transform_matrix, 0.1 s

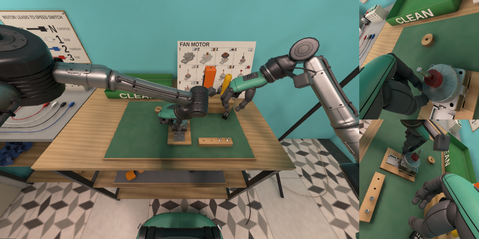R 485 -199 154, 0 0 -100, 25 97 0, 20, tips 15 29 124, 23 64 125, 6 64 125, -10 40 66, -21 39 59. L 471 29 70, 1 5 -100, -69 -73 -5, 0, tips 15 -35 125, 16 -55 126, 6 -44 69, -10 -41 61, -22 -40 56. Base. Head 0 39. Camera 148 0 454, 68 0 -74, 0 -100 0
right matrix: -0.968 0.252 0.001 0.485 0.252 0.968 0.002 -0.199 0.000 0.003 -1.000 0.154; gripper: 0.020; thumb: 0.015 0.029 0.124; index: 0.023 0.064 0.125; middle: 0.006 0.064 0.125; ring: -0.010 0.040 0.066; little: -0.021 0.039 0.059
left matrix: 0.727 -0.687 0.013 0.471 -0.686 -0.725 0.054 0.029 -0.028 -0.048 -0.998 0.070; gripper: 0.000; thumb: 0.015 -0.035 0.125; index: 0.016 -0.055 0.126; middle: 0.006 -0.044 0.069; ring: -0.010 -0.041 0.061; little: -0.022 -0.040 0.056
base: 0.000 0.000 0.000
head: 0.002 0.682

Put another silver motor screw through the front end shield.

right matrix: -0.968 0.252 0.001 0.485 0.252 0.968 0.002 -0.199 0.000 0.002 -1.000 0.154; index: 0.024 0.065 0.126; middle: 0.006 0.065 0.125; ring: -0.010 0.041 0.065
left matrix: 0.727 -0.687 0.013 0.471 -0.686 -0.725 0.055 0.029 -0.029 -0.048 -0.998 0.070; gripper: 0.001; thumb: 0.015 -0.033 0.125; index: 0.016 -0.056 0.126; ring: -0.010 -0.041 0.062
